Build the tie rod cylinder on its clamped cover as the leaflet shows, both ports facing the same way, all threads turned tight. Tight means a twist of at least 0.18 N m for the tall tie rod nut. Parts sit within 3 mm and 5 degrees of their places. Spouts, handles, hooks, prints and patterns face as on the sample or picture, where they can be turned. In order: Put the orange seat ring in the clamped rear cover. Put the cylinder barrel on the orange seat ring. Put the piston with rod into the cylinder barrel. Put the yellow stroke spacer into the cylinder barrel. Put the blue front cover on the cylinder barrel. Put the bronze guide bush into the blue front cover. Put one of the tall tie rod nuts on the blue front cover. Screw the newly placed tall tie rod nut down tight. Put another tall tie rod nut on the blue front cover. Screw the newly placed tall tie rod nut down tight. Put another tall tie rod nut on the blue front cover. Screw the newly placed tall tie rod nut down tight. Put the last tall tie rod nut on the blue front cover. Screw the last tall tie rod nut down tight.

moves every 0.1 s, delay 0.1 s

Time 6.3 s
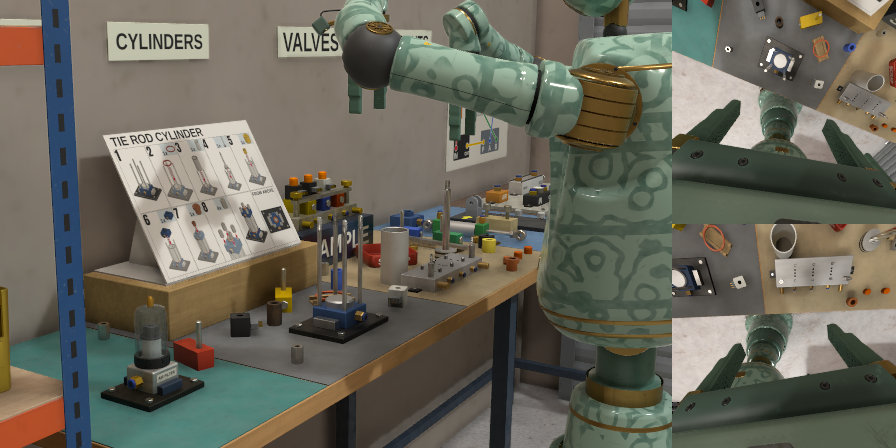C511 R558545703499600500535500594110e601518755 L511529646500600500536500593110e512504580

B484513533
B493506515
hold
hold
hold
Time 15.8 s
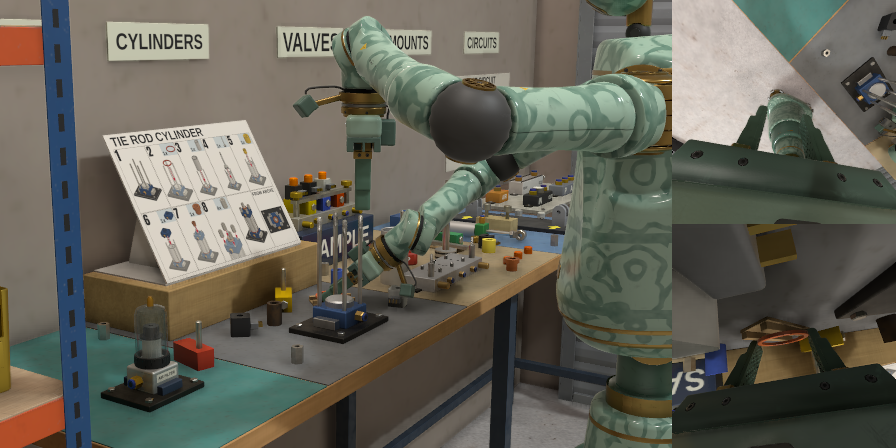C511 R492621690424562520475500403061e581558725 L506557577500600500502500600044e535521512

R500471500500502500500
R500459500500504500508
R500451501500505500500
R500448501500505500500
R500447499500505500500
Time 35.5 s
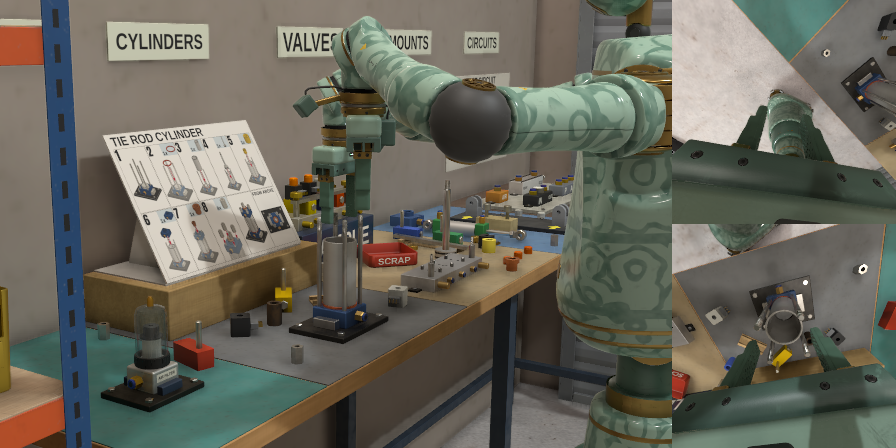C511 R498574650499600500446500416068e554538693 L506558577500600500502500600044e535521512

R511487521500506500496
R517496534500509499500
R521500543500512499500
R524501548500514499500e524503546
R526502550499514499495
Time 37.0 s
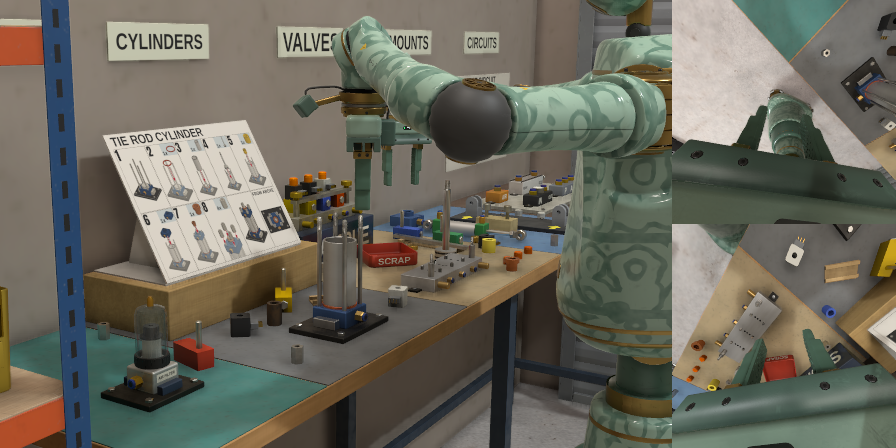C511 R531570718499600500405499468049e594533744 L506557577500600500502500600044e535521512

R525501550500514500500
R525501549500514500495
R524500550501514500500
R524501549500514500500
R525501549500514500500
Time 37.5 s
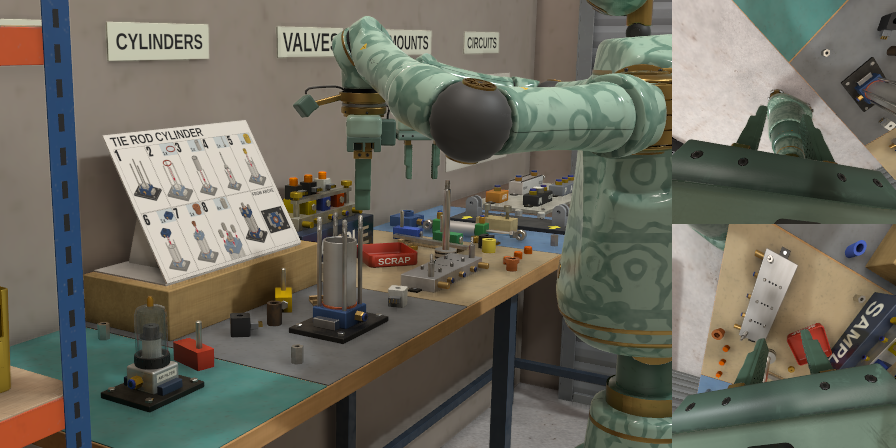C511 R543571744499600500400499493044e613530751 L507557577500600500502500600044e535521512

R525501549500514499495
R524501550501514500500
R524501549501514500500
R524501547500513500500
R522500543500512500500
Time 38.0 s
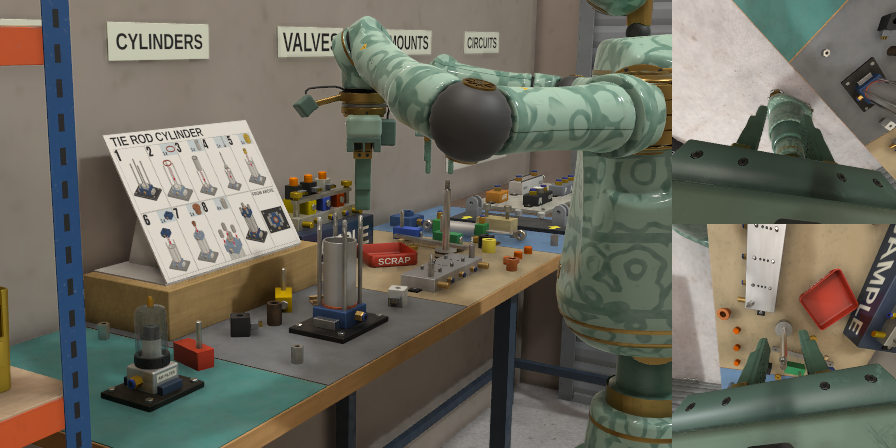C511 R556572770499600500402499519039e625527753 L507557577500600500502500600044e535521512

R516500532501509500500
R510500520501506500497
R505500509
hold
hold
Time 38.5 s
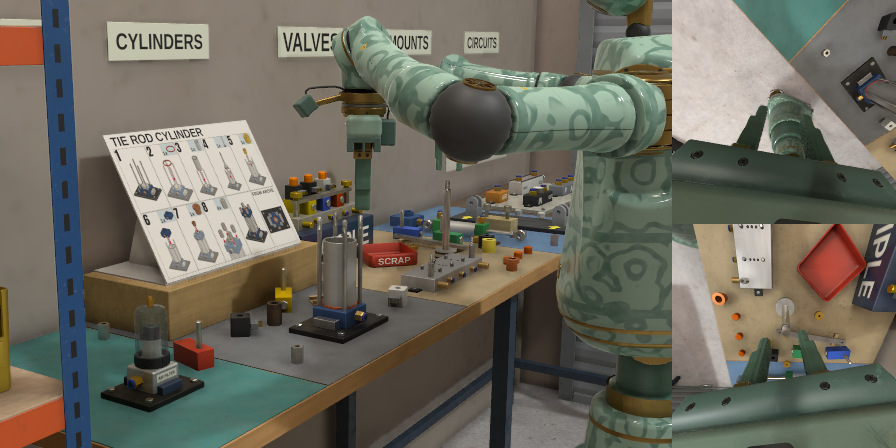C511 R562572783499600500405499530036e628527753 L507557577500600500502500600044e535521512

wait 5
R500500499
hold
hold
hold
R499505501500500500497
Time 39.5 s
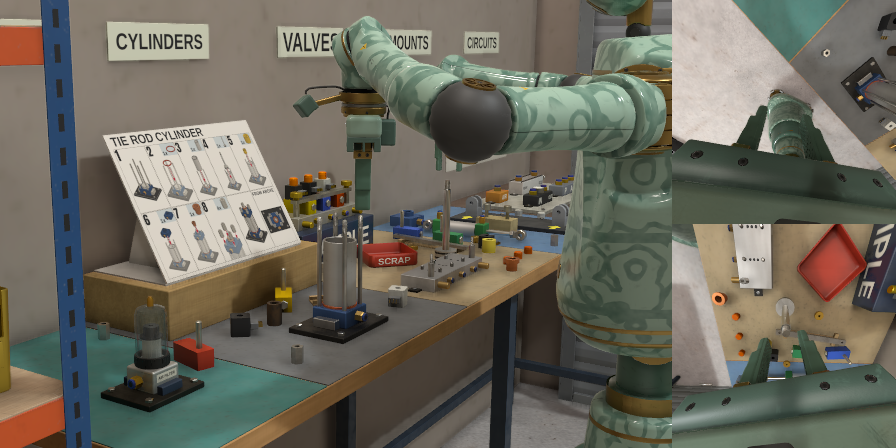C511 R562572783499600500405499530036e628527753 L507557577500600500502500600044e535521512

R499511502
R499519502
R499523501
R500526501
R501526500
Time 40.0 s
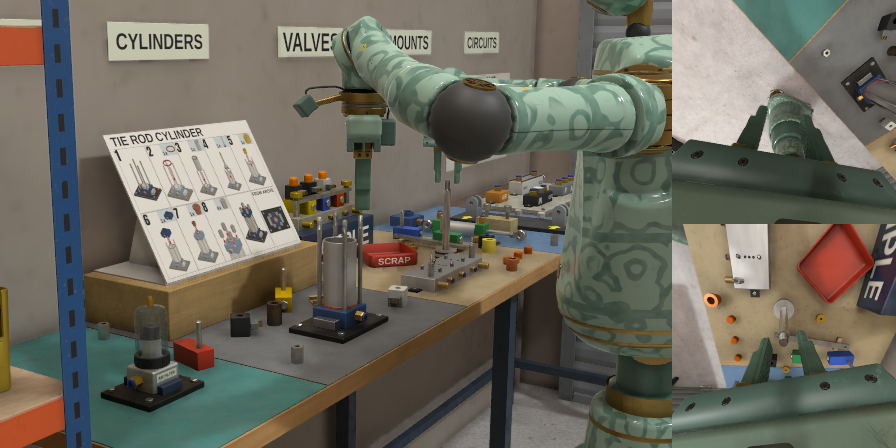C511 R561581783499600500405499530033e627529753 L507557577500600500502500600044e535521512

R501526500
R500524500
R500520500
R500515499
R501508499
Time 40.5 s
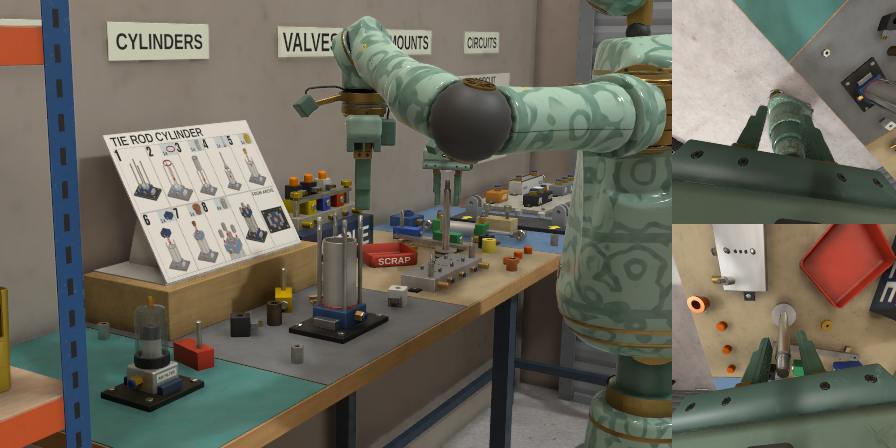C511 R561593784499600500405499530033e627532752 L506557577500600500502500600044e535521512

hold
hold
R500499500
R500499500500500500467
hold
hold
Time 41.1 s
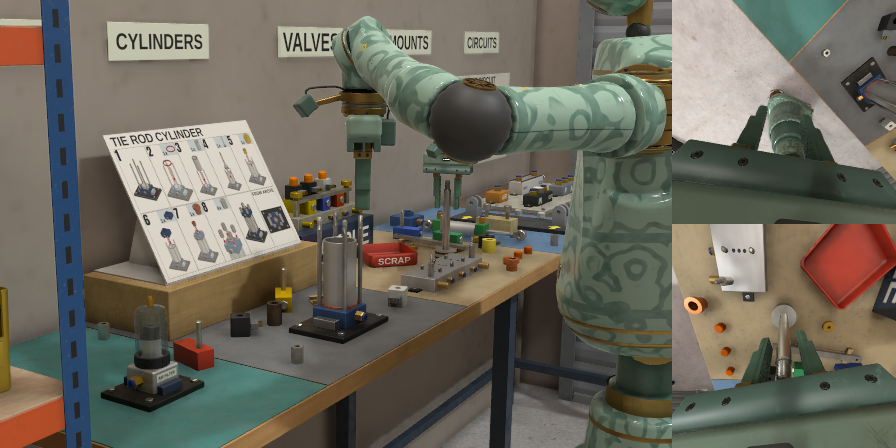C511 R561594783499600500405499530031e627532752 L507557577500600500502500600044e535521512

hold
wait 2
R500492500
R500484500
R500470500500496500500
R499460497501492500500
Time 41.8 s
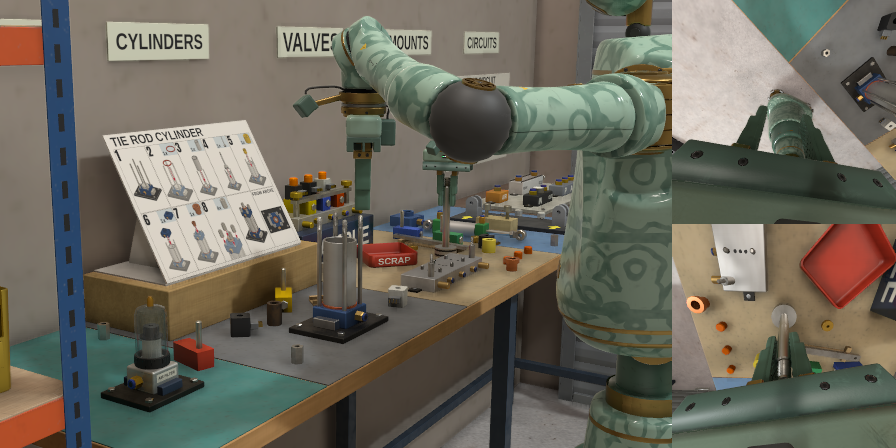C511 R561592784499600500405500530016e627532752 L506557577500600500502500600044e535521512

R494458487501490501500
R488463475500488501500
R482470464499487500500
R478476456500487500500
R476481451500488501500
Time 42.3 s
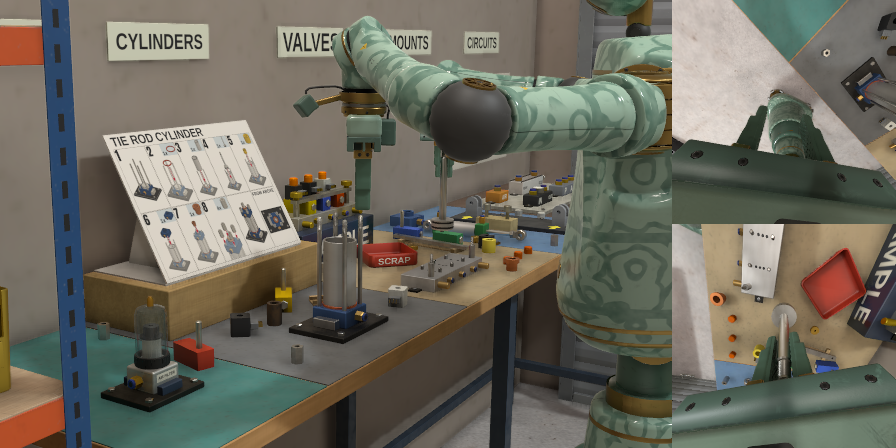C511 R557574775500600500401500512016e626528753 L507557577500600500502500600044e535521512

R477483450500488501500
R477483450499488500500
R476483450499487500500
R476483450499487500500
R477483450500488501500
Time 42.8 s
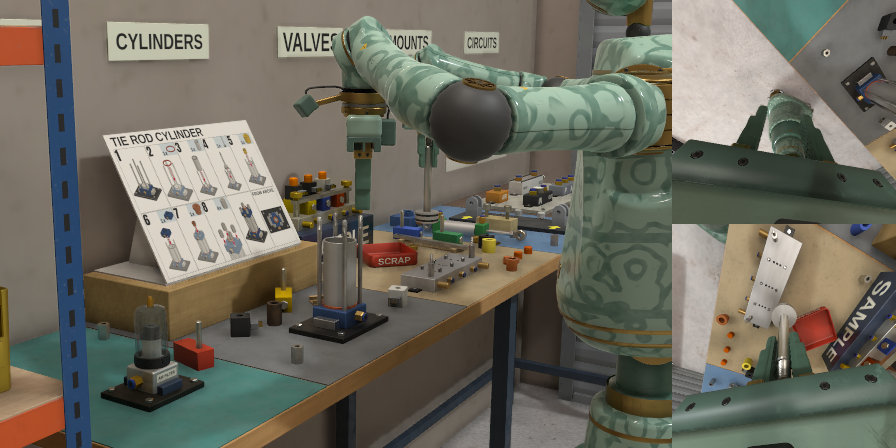C511 R545565750500600500400500490016e615528752 L507557577500600500502500600044e535521512

R477483450500488501500
R477484451500488500500
R477483452500488500500
R477483452499488501500
R478483451499488501500
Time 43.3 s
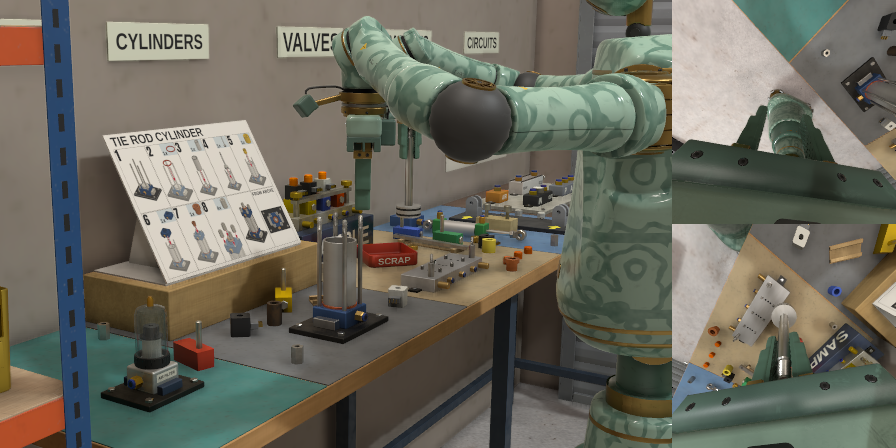C511 R533557724500600501405500469016e598525747 L506558577500600500502500600044e535521512

R478483451500488500500e465482480
R478483451500488500500e465481477
R478483452500489500500
R478484452500488500500
R477483452500488501500e468482468
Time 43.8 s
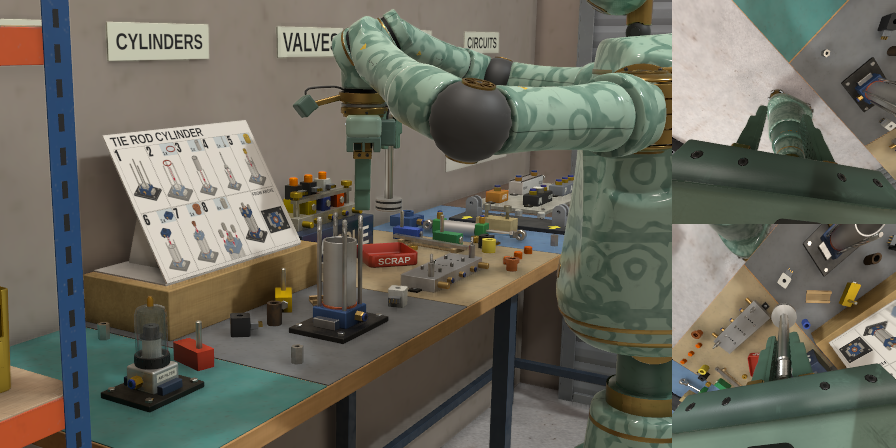C511 R521549698500600500414500449016e579517735 L506558577500600500502500600044e535521512

R477483452500488501500e471482466
R478483452500488501500
R478483452500488501500
R478483452500488501500
R478483452500488500500
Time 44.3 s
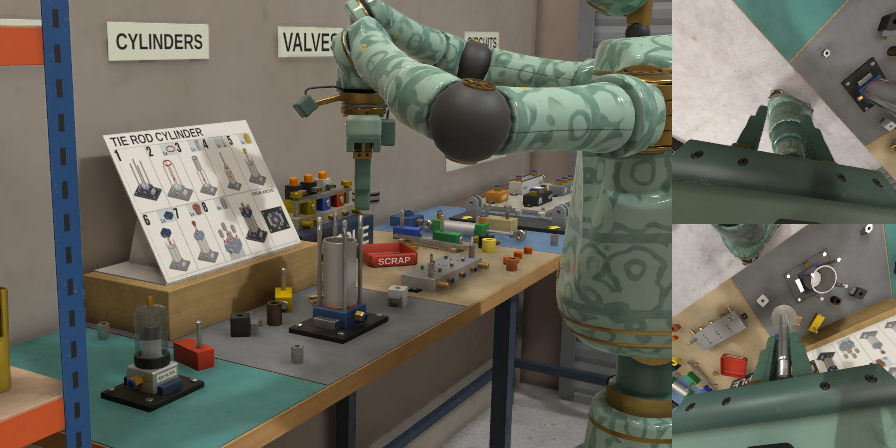C511 R509541673499600500427500431016e563509716 L506558577500600500502500600044e535521512

R479485454500489500500
R482492462499490501500
R487500472499491501500
R493508485500493500500
R497512494500495500500
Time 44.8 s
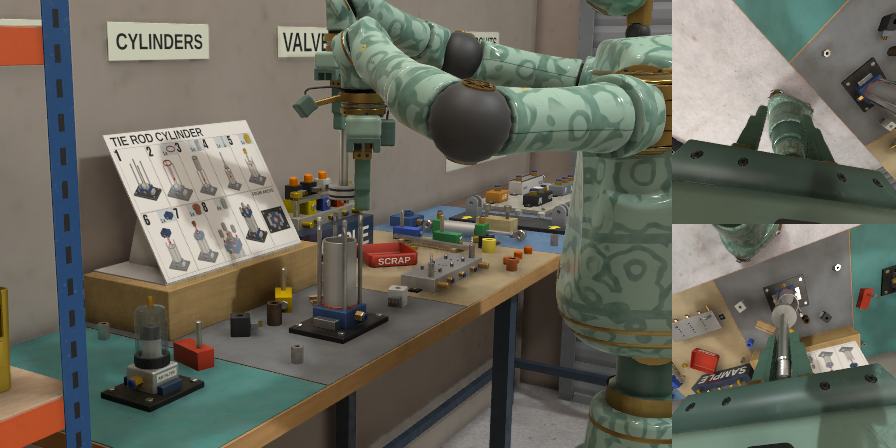C511 R499536651499600500442500419016e554506692 L506558576500600500502500600044e535521512

R499508500
hold
hold
hold
R501499500
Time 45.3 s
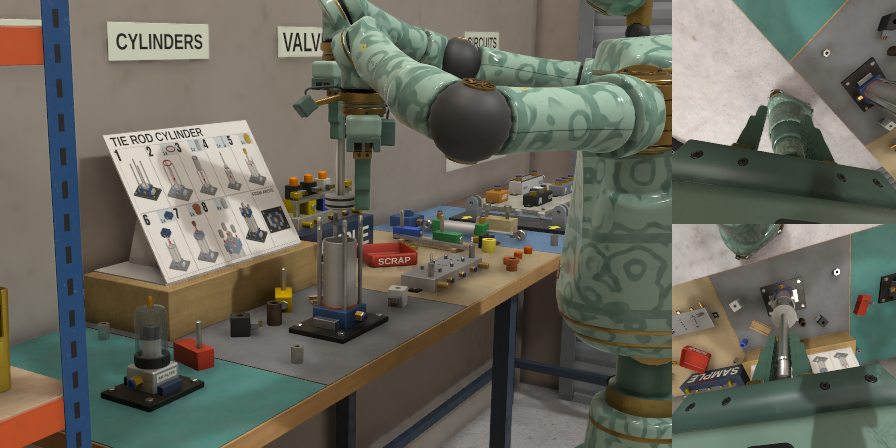C511 R498540650499600500446500416016e553509691 L506558577500600500502500600044e535521512

R501499500500499500500
R501502500
R501508499
R501517499
R501526500
R501527500e499523504
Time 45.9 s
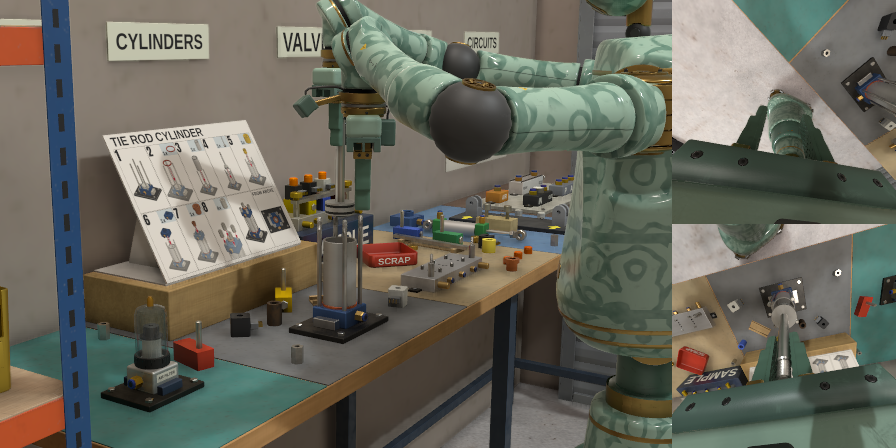C511 R498544649499600500446500416016e553512692 L506558577500600500502500600044e535521512

R501521500e499520501
R501515499
R501512499
R501511500
R501511500
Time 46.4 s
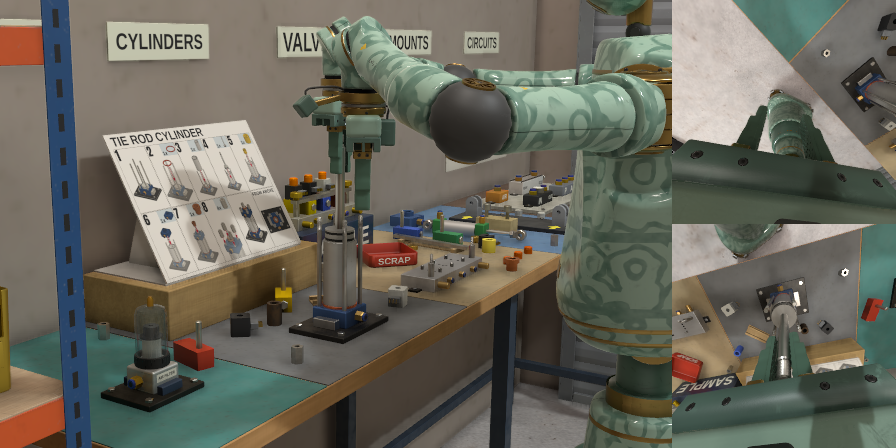C511 R498555649499600500446500416016e552521693 L506558577500600500502500600044e535521512

R501512500
R500513500
R500510500
hold
R501502500
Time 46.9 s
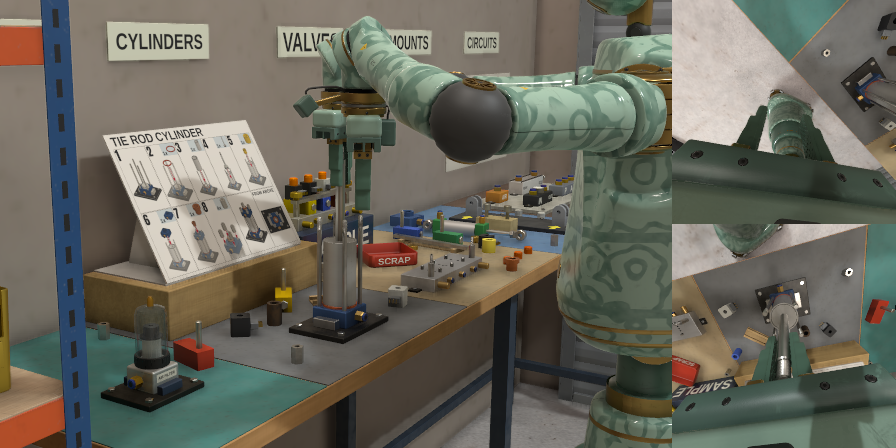C511 R498560649499600500446500416016e553525693 L507558577500600500502500600044e535521512

hold
hold
R500508500
R500515500
R500523500
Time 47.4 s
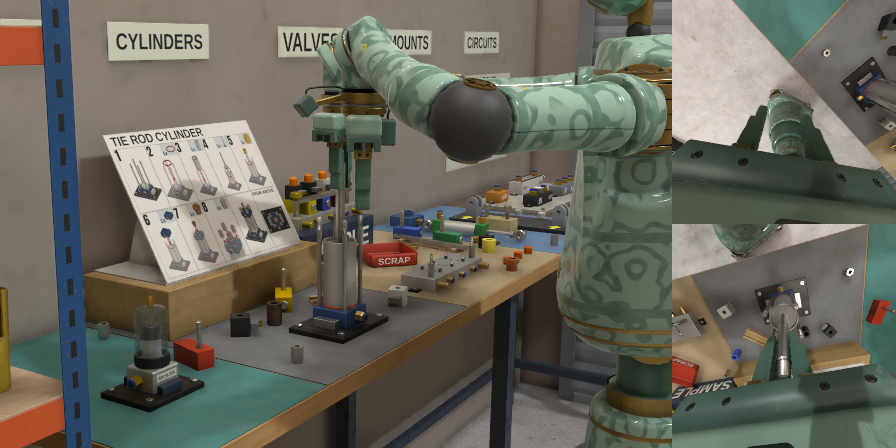C511 R498562649499600500446500416016e553526693 L507557577500600500502500600044e535521512

R501528500
R501531500
R500531500
R500530500
R500528500
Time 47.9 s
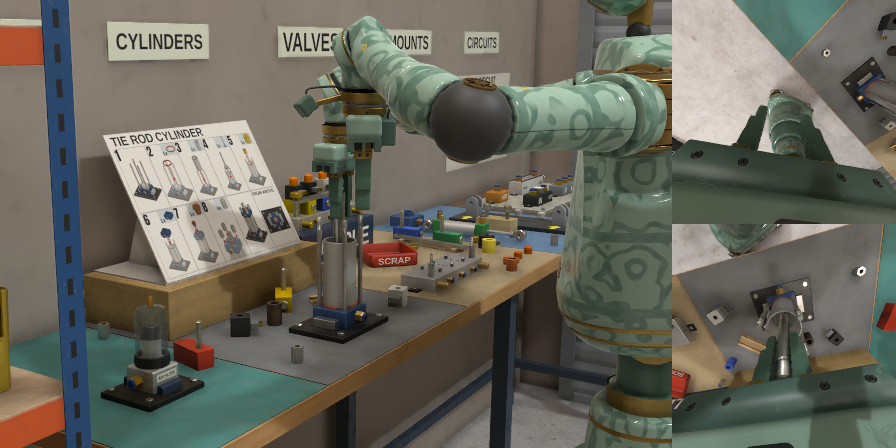C511 R498576649499600500446500416016e554535693 L507557577500600500502500600044e535521512

R500522500
R501516500
hold
R501513500
hold
hold
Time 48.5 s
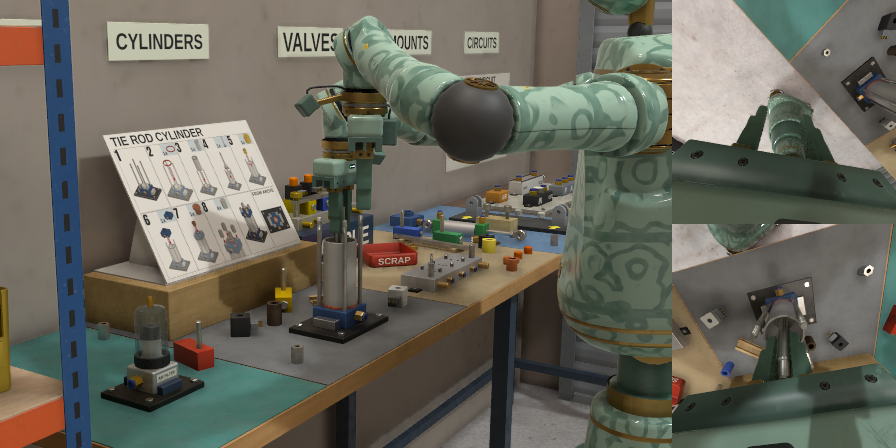C511 R498581650499600500446500416016e555539693 L507557577500600500502500600044e535521512

R501506500
R501501500500500500511
R501500500
R501498500
hold
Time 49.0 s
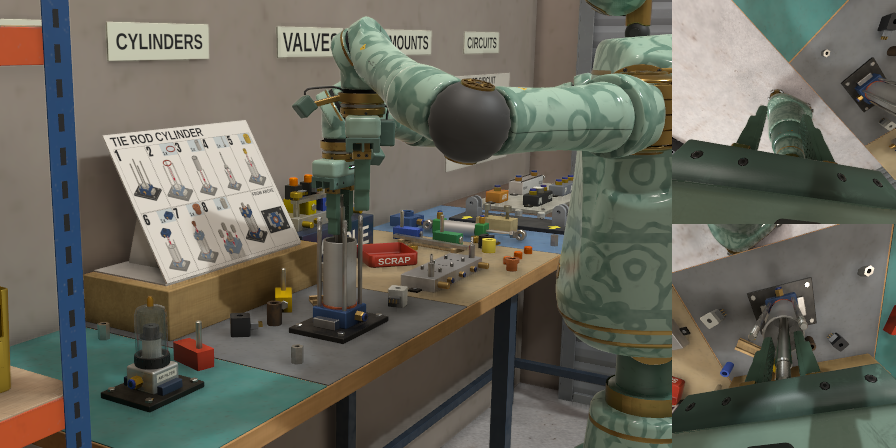C511 R498581649499600500446500416027e555539693 L506558577500600500502500600044e535521512

hold
hold
hold
hold
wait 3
R501492500 L507500498500501500500
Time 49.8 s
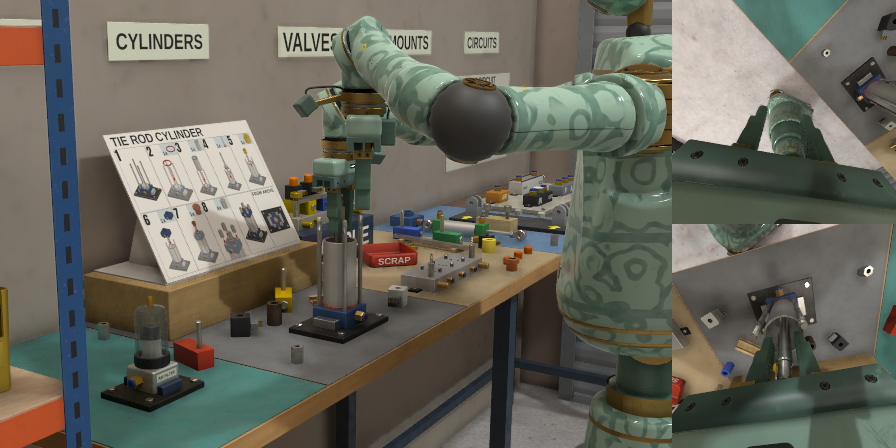C511 R498581650499600500446500416027e555539693 L506557577500600500502500600044e535521512

R501482500 L515500496500503500500
R501467500 L525500493500506500500
R501458500 L532500492500508500500
R501457501 L529500493500507500500
R503466504500501500500 L521500495500505500500
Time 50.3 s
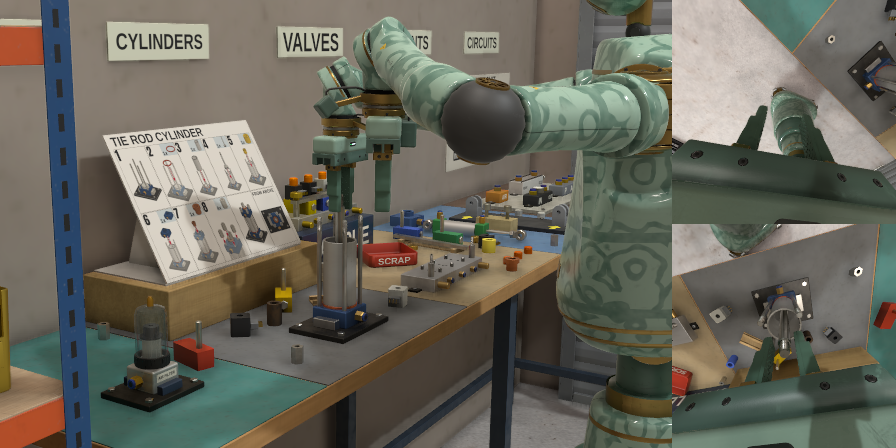C511 R498569650499600500446499416027e553531694 L516558574500600500510500600044e538520507

R508482513500503500500 L511500497500503499500
R514497523500505500503
R521508535500508499500
R526512543500510499500e521511546
R529514547500511499500e527513548
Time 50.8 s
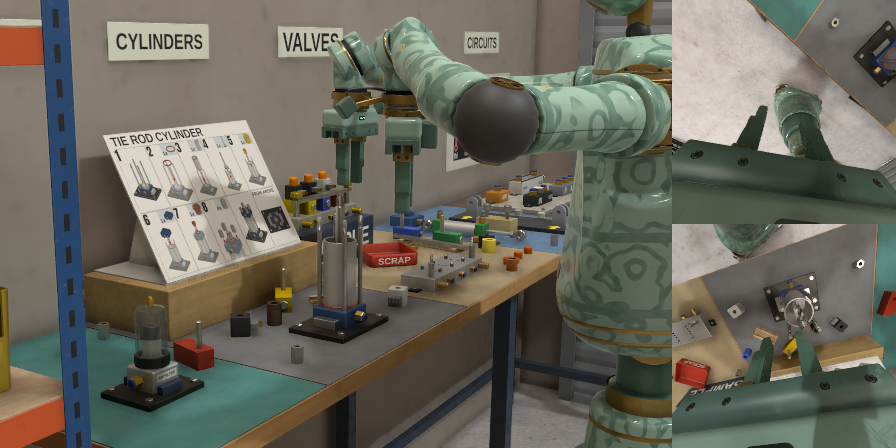C511 R503561658499600500440499420030e556525705 L521558573500600500515500599044e541520505

R530515547500512500500e530512546
R530514547500512500500
R530515547500511499504
R530514548500511499500
R530515547500512499500
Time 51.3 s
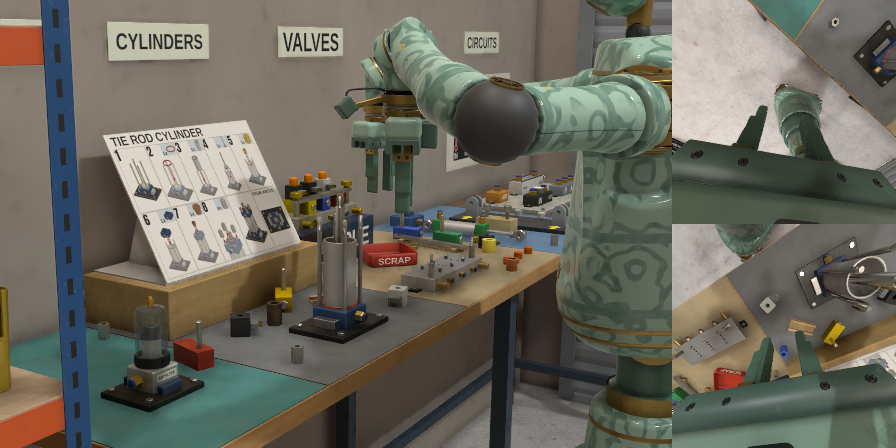C511 R518569683498600500425499434034e573531729 L521558573500600500515500599044e541520505

R530515547500512499500
R530515547500511499503
R529514547500511500500 L500500500
R529514547500511500500e545507519
R530514548500511499500
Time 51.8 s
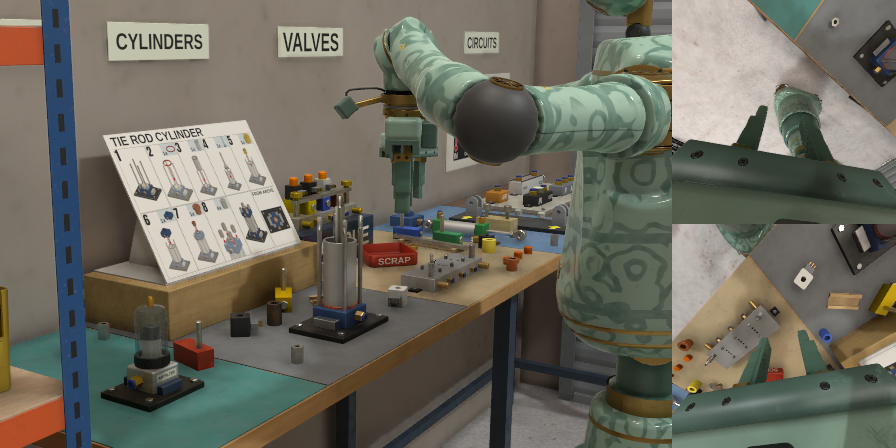C511 R533576708499600500413499451037e595534745 L521558573500600500515500599044e540520505

R530514547500512499503
R529514547501512500500
R529514547501511500500
R529514547500511500500
R529513547500511500503
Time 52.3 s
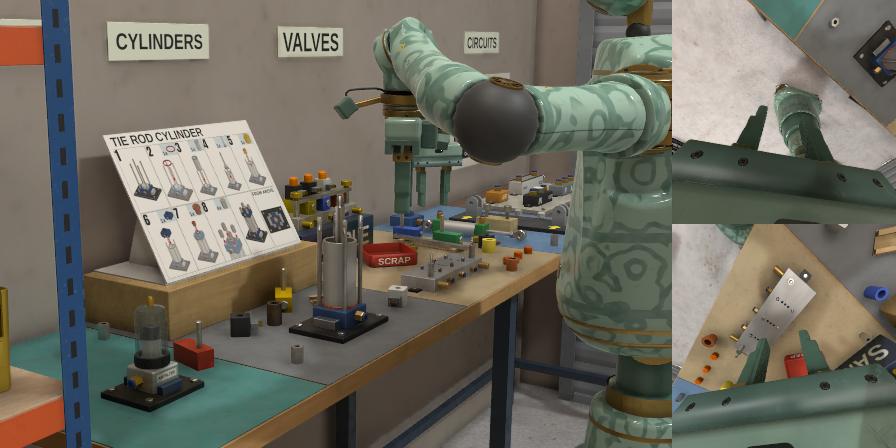C511 R549584733499600500405499470040e619534752 L521558573500600500515500599044e540520505

R530514547500511500500
R530514547500512500500
R529514546500512500500
R529513546501511500503
R529513547501511500500
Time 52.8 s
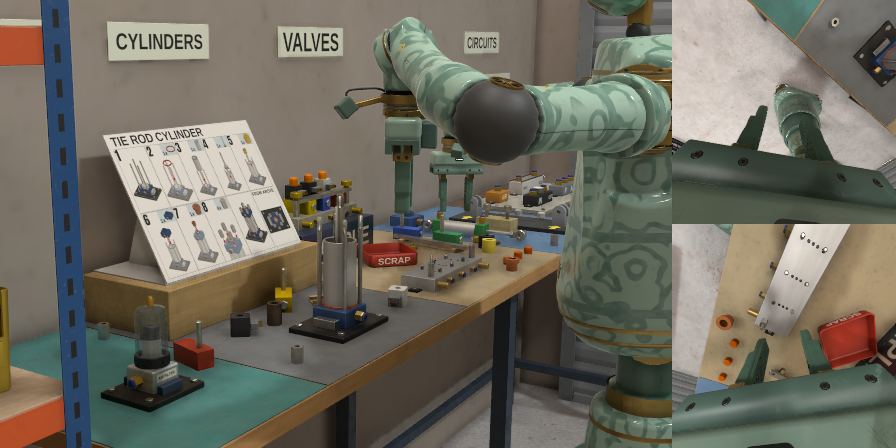C511 R564592758499600499400499490043e636527753 L521558573500600500515500599044e540520505

R529514547500511500500
R529514547500512500500
R529514547501511499503
R530513547501511500500
R528514545501511500500
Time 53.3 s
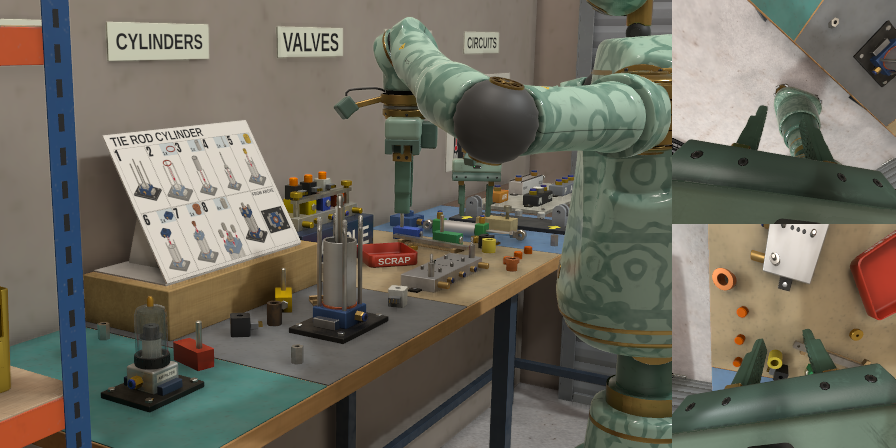C511 R579599783500600500401500511049e641524752 L521558573500600500515500599044e540520505

R525517540501511500500
R520520531500510500500
R512520518500508500500
R504518507501505500500
R500511501
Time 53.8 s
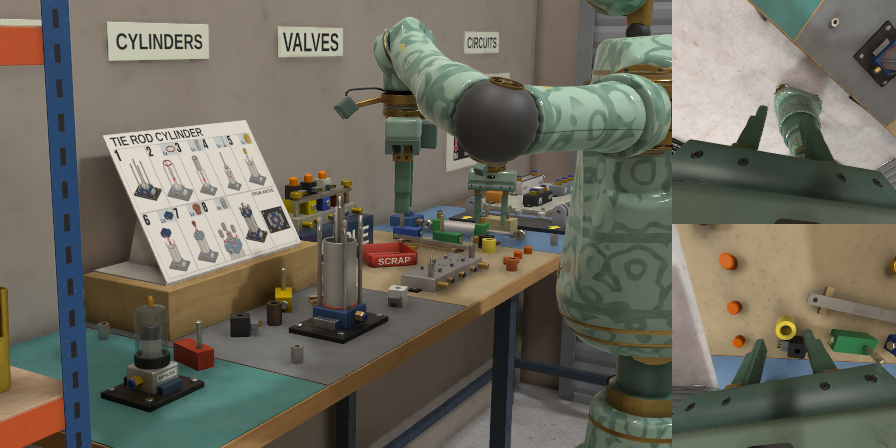C511 R590608802499600499404499528049e638529752 L521558573500600500515500599044e540520505

hold
hold
hold
hold
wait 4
R499505500
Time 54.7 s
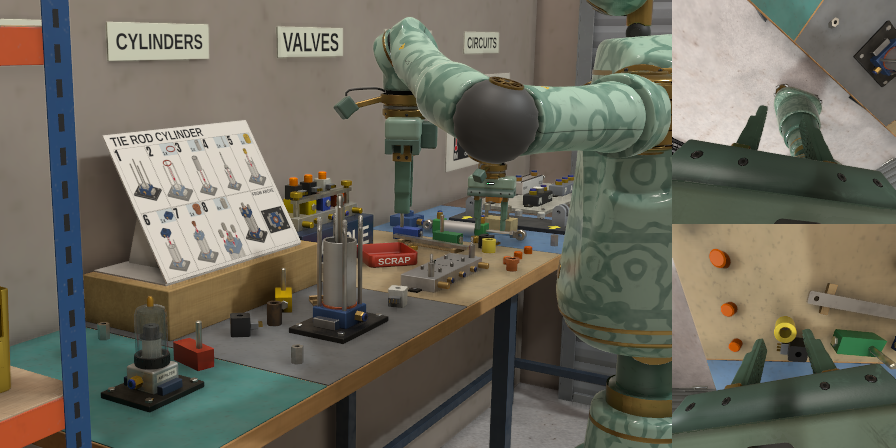C511 R590611802499600500405499530049e637530752 L521558573500600500515500599044e540520505

R499511501500500500497
R499515501
R499515501
R500513500
R501510500
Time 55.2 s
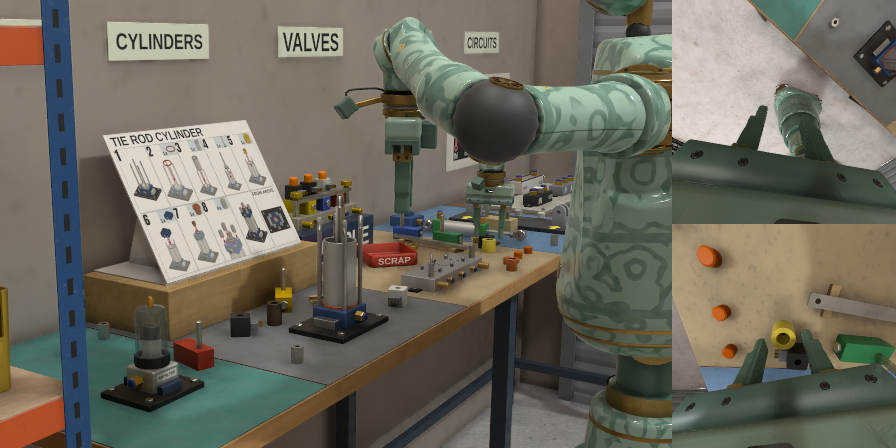C511 R589617802499600500405499530046e634534752 L521558573500600500515500599044e540520505

R501506500
hold
hold
hold
R500499500500501500482
hold
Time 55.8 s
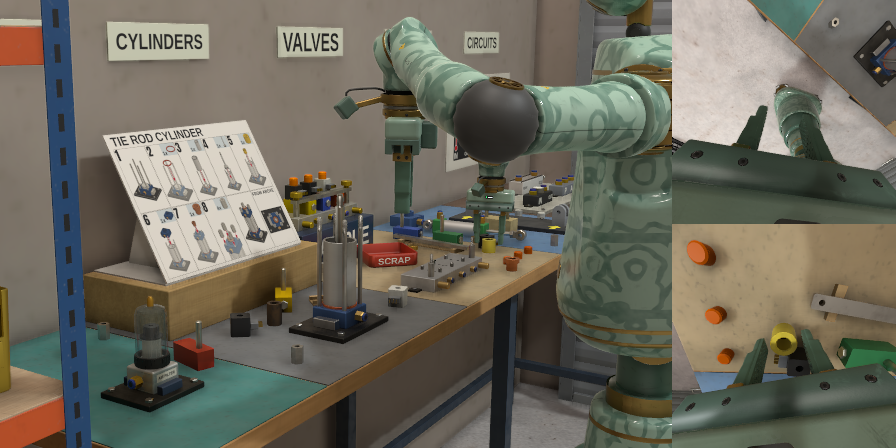C511 R590620802499600500405499530046e633536752 L521558573500600500515500599044e540520505

hold
hold
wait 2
R500492499500499500500
R500483499
R500469500500496500500
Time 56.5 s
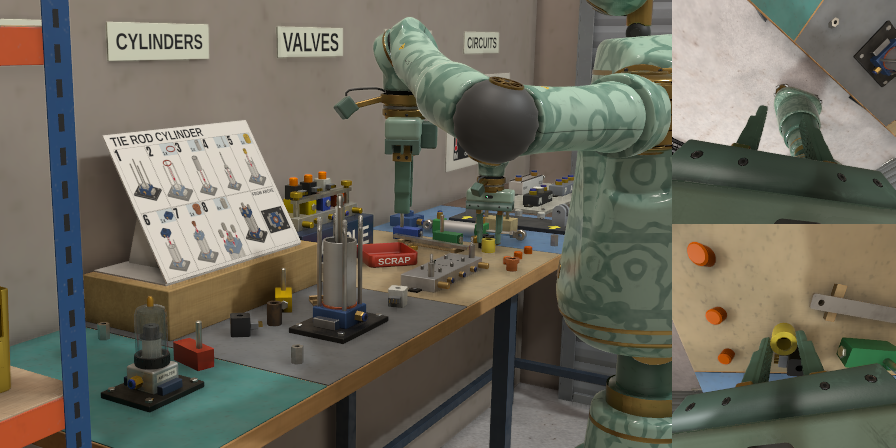C511 R589619802499600500405499530032e634535752 L521558573500600500515500599044e540520505

R498461497499493500500
R492460486499491500500
R485465473500490500500
R478472462500489500500
R473478456499489500500
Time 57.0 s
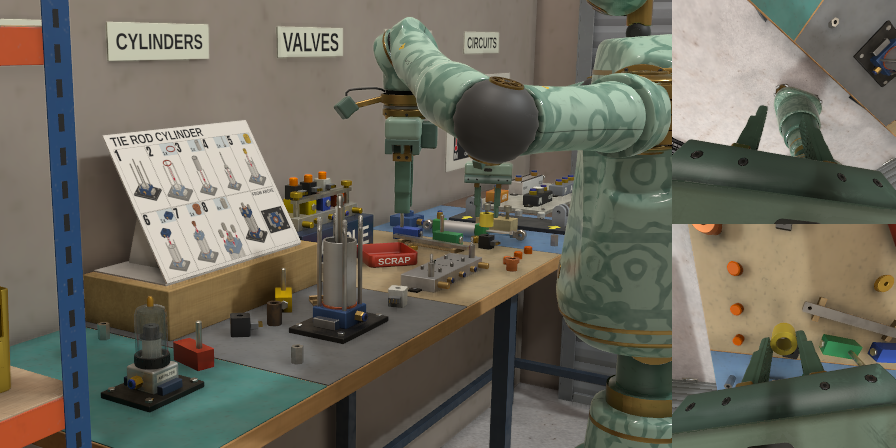C511 R586601797499600501402499518032e640525752 L521558573500600500515500599044e540520505

R471482453499489500500
R471484452499489500500
R471484451499490500500
R471484451499490500500
R470484452499489500500
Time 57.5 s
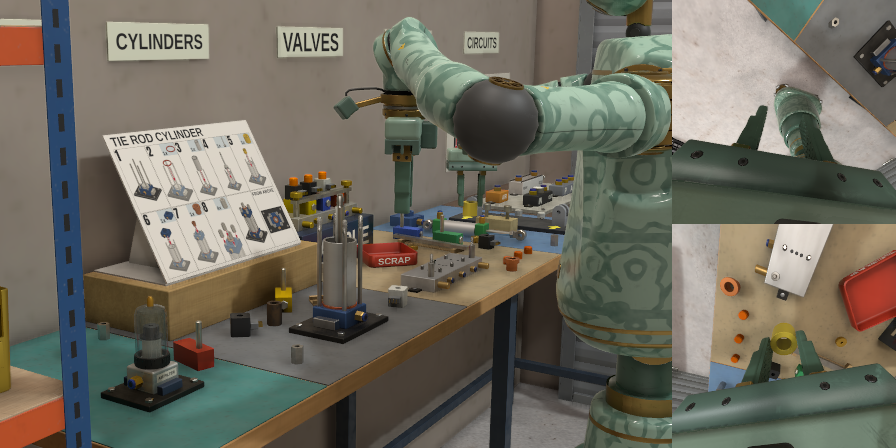C511 R572591773499600501400499499032e641523752 L521558573500600500515500599044e540520505

R470484452499489500500e478511502
R471484452499489500500e475512501
R471483452500490500500e469512500
R471484452500490500500e466512499
R471484453500489500500
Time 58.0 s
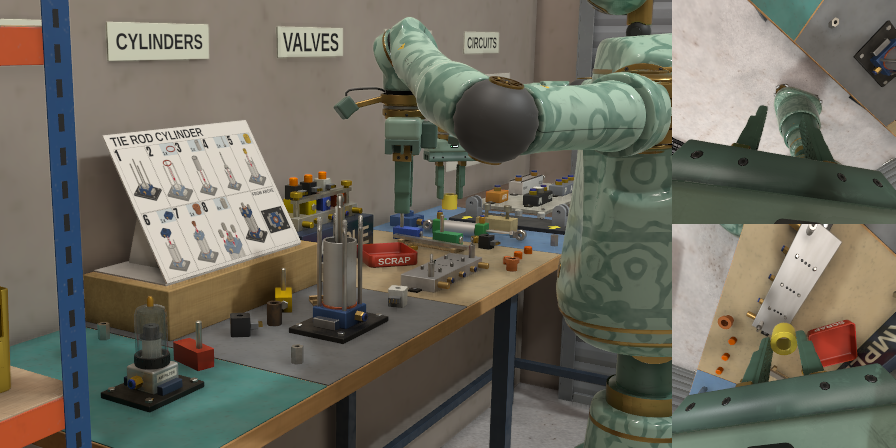C511 R557582748500600500402500480032e629529753 L521558573500600500515500599044e540520505

R472484453499489500500
R472484453499490500500
R472483452500490500500
R471483452500489500500
R471483453500489500500
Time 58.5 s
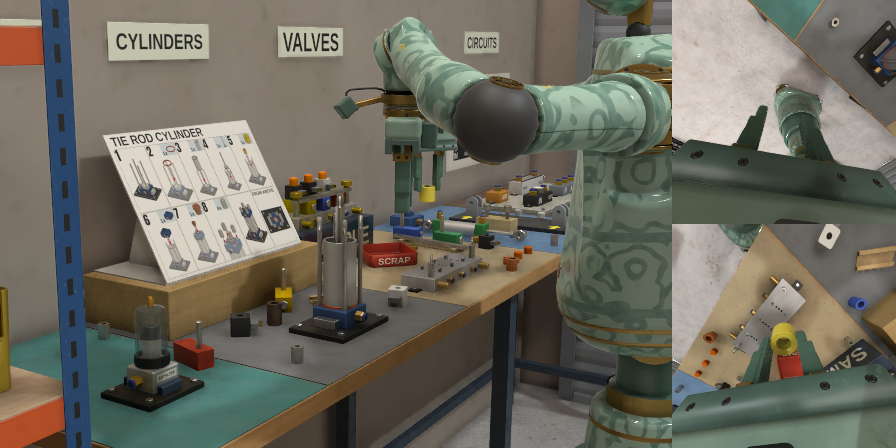C511 R542574723500600500408500461032e608533749 L521558573500600500515500599044e540520505

R471484453499490500500
R472484453499490500500
R472484453500490501500
R472483453500490501500
R472483453500489501500
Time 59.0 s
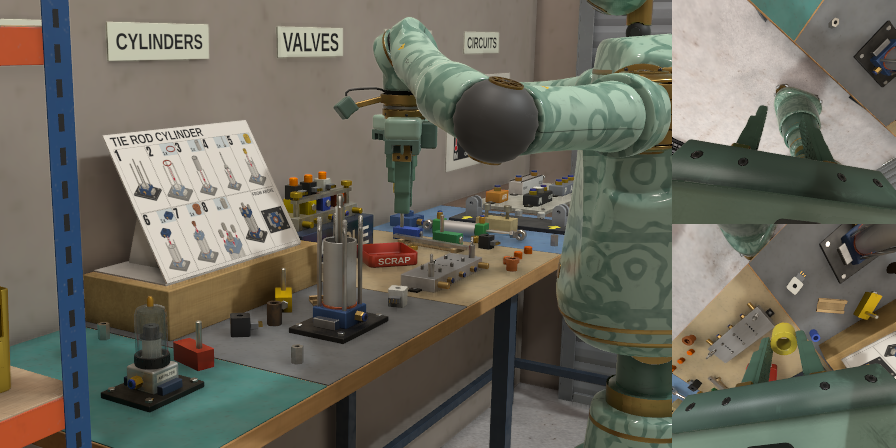C511 R527565698500600500417500445032e584529738 L521558573500600500515500599044e540520505

R472483453499489500500
R471483452499490501500
R471483452500490501500e466492457
R472483453500489501500
R472484453500489501500
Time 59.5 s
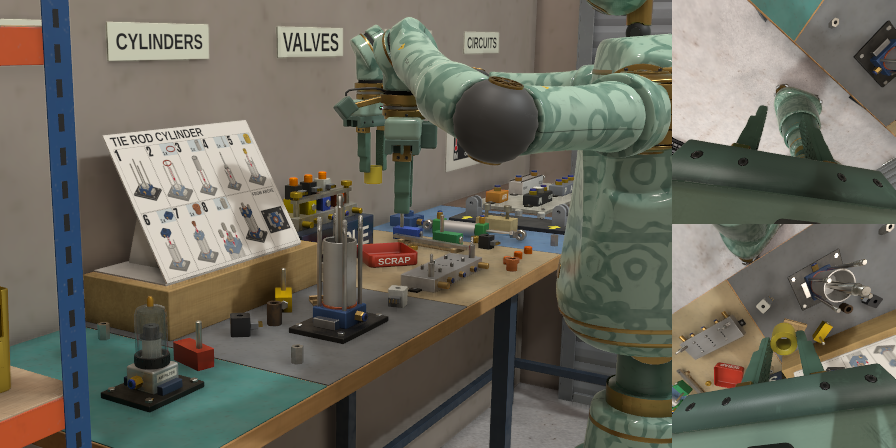C511 R512556673500600500429500430032e564523719 L521558573500600500515500599044e540520505

R473485455500490501500
R477491462499491501500
R482499471499492501500
R489508484499494501500
R496513493500496501500
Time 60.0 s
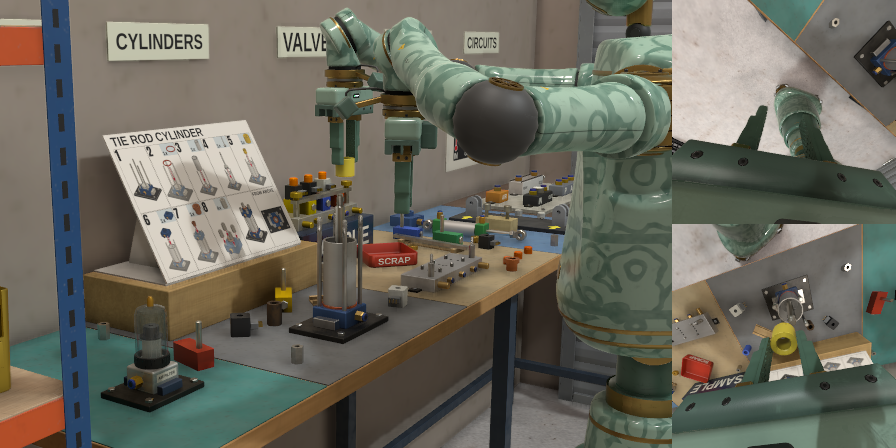C511 R499551651500600500442500418032e553519695 L521558573500600500515500599044e540520505

R499510499
R500504500500499500500
hold
hold
hold
